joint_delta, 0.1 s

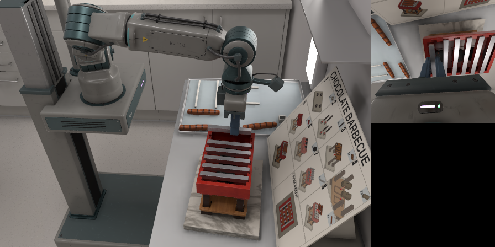R joints -108 -53 -109 77 -49 84 0, 534 -340 1054, 0 1 -100, -8 -100 -1, 11. Torso joints 523. Base. Camera 521 -1031 1637, -12 76 -63, 99 12 -5

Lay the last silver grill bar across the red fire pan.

R500496496496494494499489 B500500500
